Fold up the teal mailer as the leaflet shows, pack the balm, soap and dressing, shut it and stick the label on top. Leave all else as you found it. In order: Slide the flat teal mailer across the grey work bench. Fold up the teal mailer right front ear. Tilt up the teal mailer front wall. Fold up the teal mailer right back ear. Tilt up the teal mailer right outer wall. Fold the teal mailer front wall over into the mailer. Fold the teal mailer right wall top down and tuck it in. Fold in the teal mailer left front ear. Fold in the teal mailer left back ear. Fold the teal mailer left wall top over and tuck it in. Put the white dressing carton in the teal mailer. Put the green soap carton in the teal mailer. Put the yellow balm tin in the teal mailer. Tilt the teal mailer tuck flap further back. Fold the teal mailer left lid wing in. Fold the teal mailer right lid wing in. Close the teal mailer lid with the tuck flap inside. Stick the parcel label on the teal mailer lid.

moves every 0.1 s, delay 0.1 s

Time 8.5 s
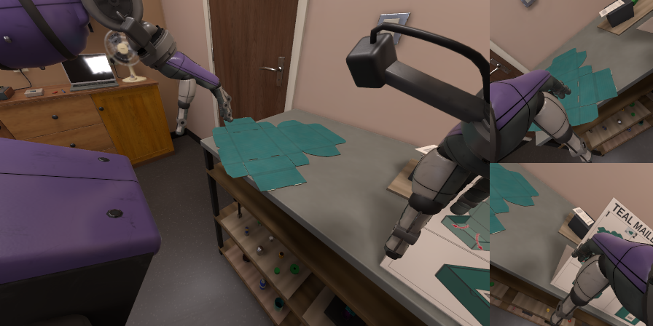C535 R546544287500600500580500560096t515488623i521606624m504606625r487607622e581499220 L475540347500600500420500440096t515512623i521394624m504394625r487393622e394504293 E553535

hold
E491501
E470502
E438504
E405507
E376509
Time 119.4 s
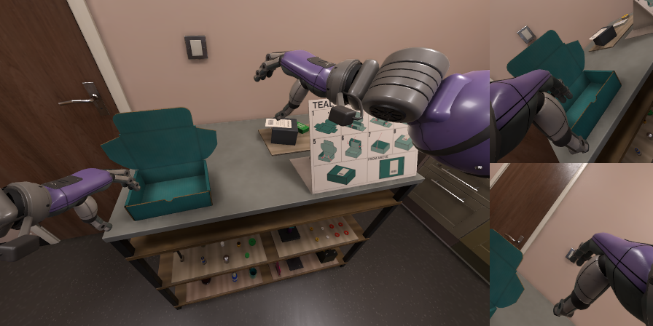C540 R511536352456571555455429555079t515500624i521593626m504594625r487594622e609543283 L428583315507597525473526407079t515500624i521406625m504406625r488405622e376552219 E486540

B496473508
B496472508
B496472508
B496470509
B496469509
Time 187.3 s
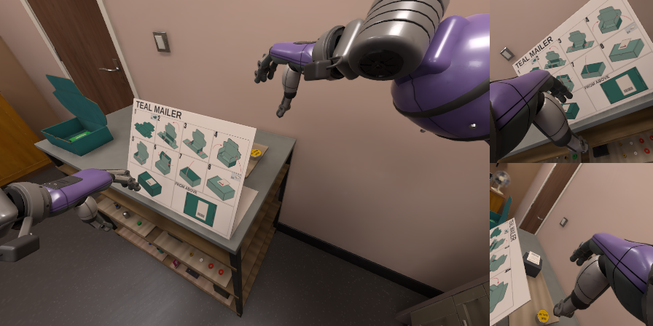C539 R511535351476586544458450576081t515499624i521594625m504595625r487595622e600537297 L428583315507597525473526407079t515500624i521406625m504406625r488405622e377552220 E486540

B525471517
B520475515
B515481512
B510489507
hold
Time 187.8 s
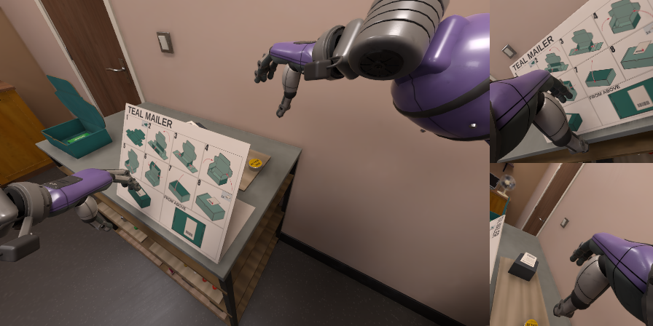C540 R511535351476587544458450576081t515499624i521594625m504595625r487595622e599537294 L428583315507597525473526407079t515500624i521406625m504406625r488405622e375552219 E486540

hold
hold
hold
hold
hold
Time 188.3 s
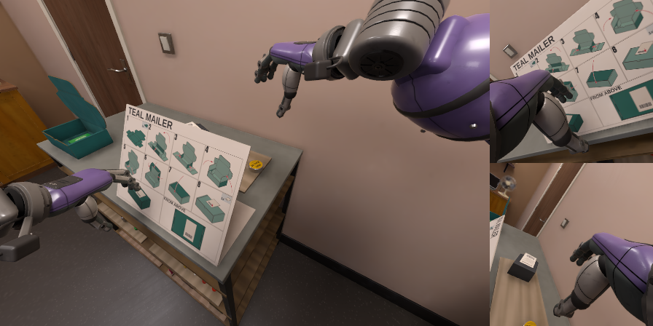C540 R511535351476586544458450576081t515499624i521594625m504595625r487595622e599537295 L428583315507597525473526407079t515500624i521406625m504406625r488405622e375552219 E486540

hold
hold
hold
R500503502499500500500
R499516510496500498500
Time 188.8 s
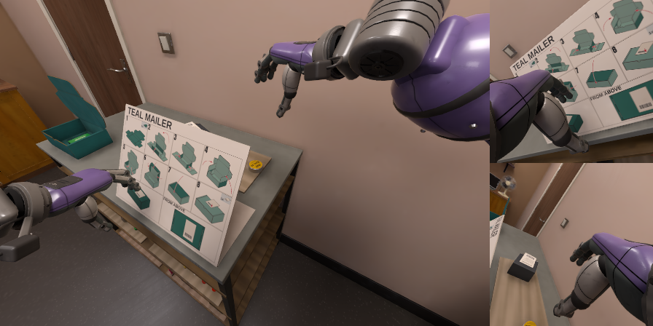C540 R511535351476587544458450576081t515499624i521594625m504595625r487595622e599537294 L428583315507597525473526407079t515500624i521406625m504406625r488405622e376552219 E486540

R497531519492500496500
R496540526490500494500
R496543528489501494500
R497544528489501494500
R497545528489500494500
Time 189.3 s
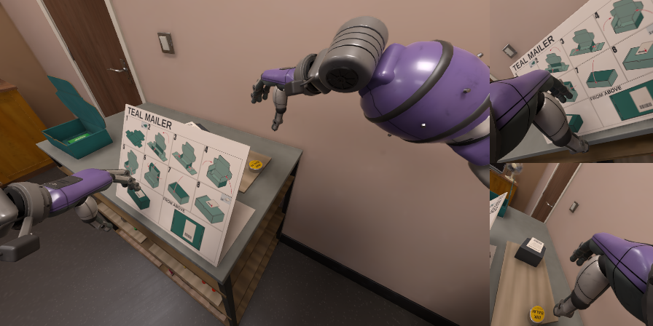C540 R509553362484594529455467583081t515499624i521594625m504595625r487595622e592543300 L428583315507597525473526407079t515500624i521406625m504406625r488405622e376552219 E486540

R496545529489500493500e480507513
R496544528490501493500
R496543528490501494500
R496544526490501495500
R497545523492500495500
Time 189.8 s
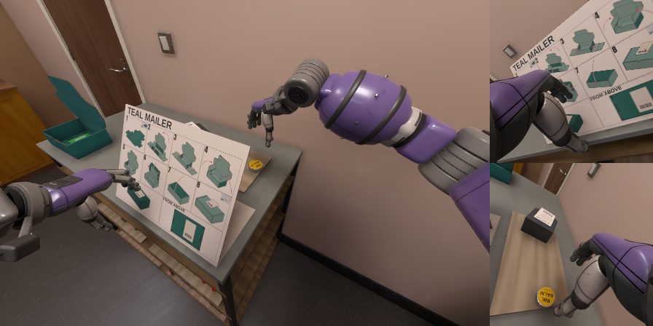C540 R508577377495599509453490588081t515499624i521594625m504595625r487595622e579548307 L428583315507597525473526407079t515500624i521406625m504406625r488405622e376552219 E486540

R498543518494500496500
R499540511496500497500
R499531505
R500518501
hold
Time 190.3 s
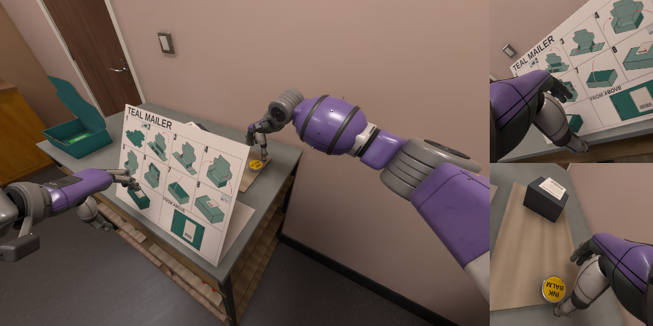C540 R507596383501600500453500588081t515499624i521594625m504595625r487595622e572553309 L428583315507597525473526407079t515500624i521406625m504406625r488405622e376552219 E486540

hold
R500500500
R500502500
R500510500
R499519499t500503500i500497500m500497500r500498500
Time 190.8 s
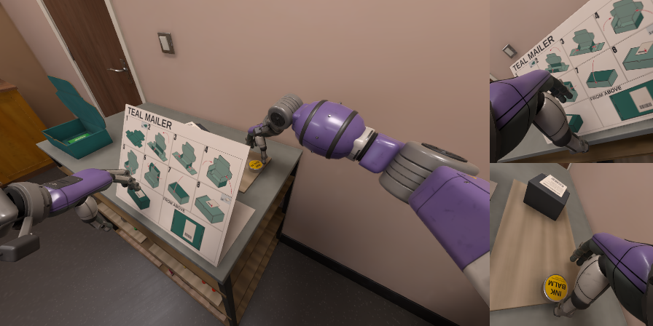C540 R507598383501600501453500588081t515499624i521594625m504595625r487595622e572555308 L428583315507597525473526407079t515500624i521406625m504406625r488405622e376552219 E486540

R499526499t500508500i500492500m500492500r500493500e499508498
R500526499t500512500i500488500m500488500r500489500
R500523499t500512500i500488500m500488500r500489500
R500518499t500511500i500488500m500488500r500489500
R500511500t500509500i500495500m500495500r500495500
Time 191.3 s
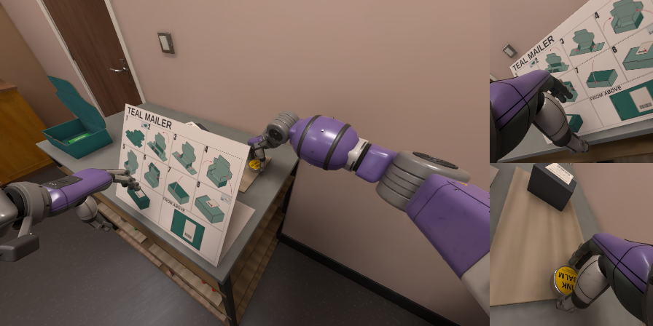C540 R507610382501600501453500588056t515511624i521581625m504582625r487583622e571559307 L428583315507597525473526407079t515500624i521406625m504406625r488405622e376552219 E486540

Rt500498500i500501500m500495500r500495500
R500501500t501504500i500497500m500500499r500495500
Rt501511499i500493499m500498499
Rt501518498i500490499m500497499
hold
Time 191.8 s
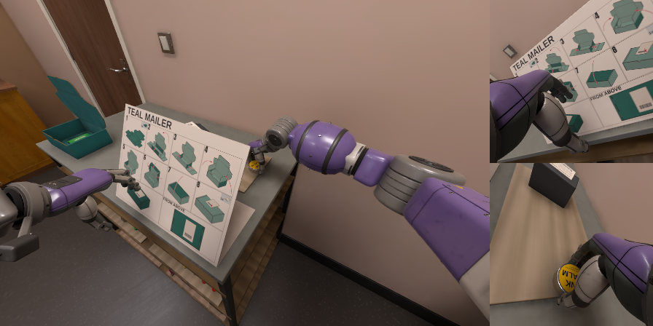C540 R507613382501600501453500588049t515514625i521578625m504578625r487575622e571560307 L428583315507597525473526407079t515500624i521406625m504406625r488405622e376552219 E486540

Rt501518497i500488498m500494499r500497500
Rm500493499
hold
hold
R500485500
R500470500
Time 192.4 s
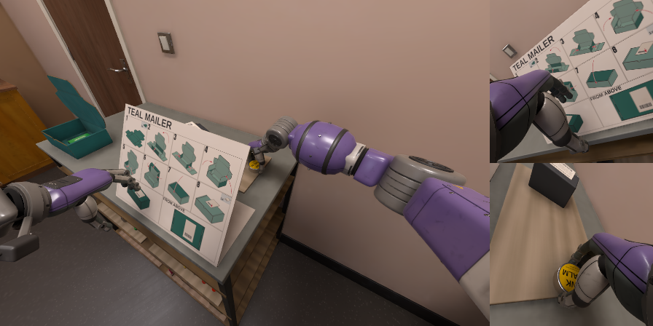C540 R507611382501600501453500588048t515515624i522578625m504577625r487572622e571559307 L428583315507597525473526407079t515500624i521406625m504406625r488405622e376552219 E486540

R500457500
R500453498
R501450495501500501500e509478502
R501451490503500502500e513479500
R502451484505500503500
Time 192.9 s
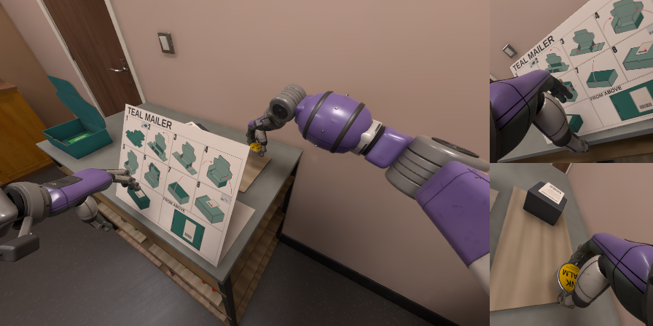C540 R507586380499600503453497588048t515515624i522578625m504577625r487572622e576549308 L428583315507597525473526407079t515500624i521406625m504406625r488405622e376552219 E486540

R503453479506500503500
R504451475507500504500
R504454471508499505500
R504454469509499505500
R504455470508499505500e520485489
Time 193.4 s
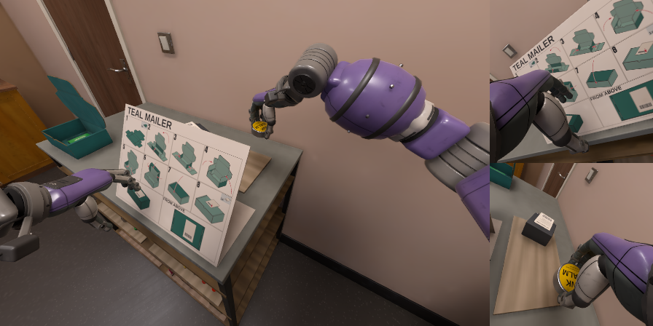C540 R509564369492598516453482587048t515515624i522578625m504577625r487572622e585544305 L428583315507597525473526407079t515500624i521406625m504406625r488405622e376552219 E486540

R504454470508500505500e519484489
R504455470508500505500e515485490
R503458472508499505500e513488491
R503463476507499504500e509488493
R502478485504500502500
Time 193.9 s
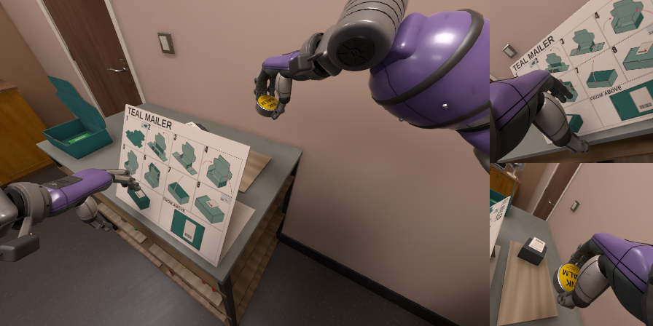C540 R510540354484594531455465582048t515515624i522578625m504577625r487572622e594537299 L428583315507597525473526407079t515500624i521406625m504406625r488405622e376552219 E486540

R500493496501500501500
hold
R500500501
hold
B497503495
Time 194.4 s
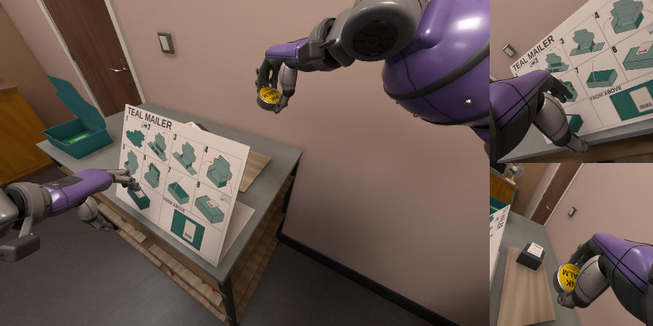C540 R511536352482593533455462581048t515515624i522578625m504577625r487572622e595535298 L428583315507597525473526407079t515500624i521406625m504406625r488405622e376552219 E486540

B493509487
B488516477
B483522468
B479528460
B476532454
